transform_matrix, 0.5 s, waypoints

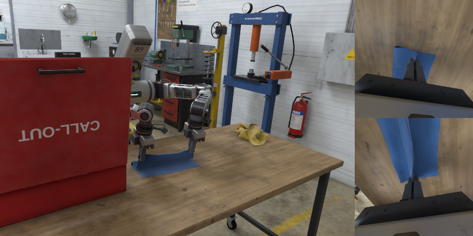R 476 -125 59, -16 1 -99, 98 -8 -16, 3. L 506 113 59, -16 1 -99, 98 -8 -16, 3. Base. Camera 1470 -650 573, -78 55 -28, 56 83 5
right matrix: 0.080 0.984 -0.159 0.476 0.997 -0.079 0.013 -0.125 0.000 -0.159 -0.987 0.059; gripper: 0.003
left matrix: 0.083 0.984 -0.159 0.506 0.997 -0.082 0.013 0.113 0.000 -0.160 -0.987 0.059; gripper: 0.003
base: 0.000 0.000 0.000

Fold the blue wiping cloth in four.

right matrix: 0.080 0.983 -0.167 0.489 0.997 -0.079 0.016 -0.125 0.003 -0.168 -0.986 0.024; gripper: 0.000
left matrix: 0.083 0.981 -0.173 0.521 0.997 -0.081 0.016 0.112 0.001 -0.174 -0.985 0.023; gripper: 0.006
base: 0.000 0.000 0.001
